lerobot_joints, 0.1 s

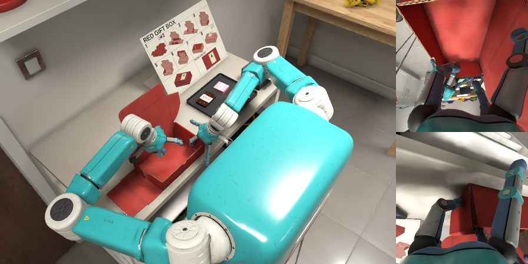R joints 66 50 -82 135 40 -79 40, 371 -132 910, 44 15 -88, 37 86 34, 17, tips 0 -8 123, 93 0 111, 0 23 123, -92 0 112. L joints 72 39 -62 111 -98 71 125, 406 14 1008, 6 -45 -89, 76 60 -25, 126, tips 0 92 110, 13 0 123, 0 -64 123, -39 0 123. Torso joints 483. Base. Camera -148 447 1901, 43 -48 -76, -76 -65 -2
{"right_j1.pos": 65.6, "right_j2.pos": 50.0, "right_j3.pos": -82.4, "right_j4.pos": 135.1, "right_j5.pos": 39.8, "right_j6.pos": -79.3, "right_j7.pos": 40.4, "right_grip.pos": 13, "right_thumb_x.pos": 0.0, "right_thumb_y.pos": -7.6, "right_thumb_z.pos": 122.8, "right_index_x.pos": 93.1, "right_index_y.pos": 0.0, "right_index_z.pos": 111.4, "right_middle_x.pos": 0.0, "right_middle_y.pos": 22.7, "right_middle_z.pos": 123.3, "right_ring_x.pos": -92.3, "right_ring_y.pos": 0.0, "right_ring_z.pos": 112.0, "left_j1.pos": 71.9, "left_j2.pos": 39.2, "left_j3.pos": -61.6, "left_j4.pos": 111.2, "left_j5.pos": -98.4, "left_j6.pos": 71.2, "left_j7.pos": 125.1, "left_grip.pos": 100, "left_thumb_x.pos": 0.0, "left_thumb_y.pos": 92.2, "left_thumb_z.pos": 109.7, "left_index_x.pos": 12.7, "left_index_y.pos": 0.0, "left_index_z.pos": 123.2, "left_middle_x.pos": 0.0, "left_middle_y.pos": -64.1, "left_middle_z.pos": 123.1, "left_ring_x.pos": -38.9, "left_ring_y.pos": 0.0, "left_ring_z.pos": 123.0, "t1.pos": 482.8, "forward.pos": 0.0, "left.pos": 0.0, "turn_left.pos": 0.0}

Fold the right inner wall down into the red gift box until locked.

{"right_j1.pos": 65.5, "right_j2.pos": 50.1, "right_j3.pos": -82.4, "right_j4.pos": 135.0, "right_j5.pos": 39.8, "right_j6.pos": -79.2, "right_j7.pos": 40.4, "right_grip.pos": 12, "right_thumb_x.pos": 0.0, "right_thumb_y.pos": -7.7, "right_thumb_z.pos": 123.0, "right_index_x.pos": 94.8, "right_index_y.pos": 0.0, "right_index_z.pos": 109.7, "right_middle_x.pos": 0.0, "right_middle_y.pos": 20.9, "right_middle_z.pos": 122.9, "right_ring_x.pos": -95.2, "right_ring_y.pos": 0.0, "right_ring_z.pos": 109.3, "left_j1.pos": 73.4, "left_j2.pos": 36.0, "left_j3.pos": -62.4, "left_j4.pos": 108.5, "left_j5.pos": -99.3, "left_j6.pos": 71.8, "left_j7.pos": 127.6, "left_grip.pos": 100, "left_thumb_x.pos": 0.0, "left_thumb_y.pos": 93.2, "left_thumb_z.pos": 109.7, "left_index_x.pos": 7.7, "left_index_y.pos": 0.0, "left_index_z.pos": 123.2, "left_middle_x.pos": 0.0, "left_middle_y.pos": -59.1, "left_middle_z.pos": 123.1, "left_ring_x.pos": -33.9, "left_ring_y.pos": 0.0, "left_ring_z.pos": 123.0, "t1.pos": 482.8, "forward.pos": 0.0, "left.pos": 0.0, "turn_left.pos": 0.0}
